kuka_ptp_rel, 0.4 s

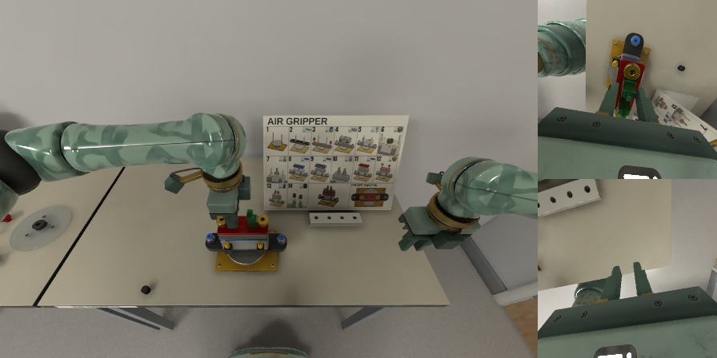R joints 89 75 -102 130 104 -92 83, 338 -321 142, 0 0 -100, 1 -100 0, 23. L joints 87 29 -88 115 118 -111 32, 386 79 190, 1 0 -100, 100 0 1, 31. Torso joints 378. Base. Head 0 48. Camera 131 0 593, 67 0 -74, 0 -100 0

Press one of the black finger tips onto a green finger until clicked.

L: PTP_REL {A1 5.65, A2 0.34, A3 0.79, A4 0.04, A5 6.76, A6 -1.49, A7 0.58}
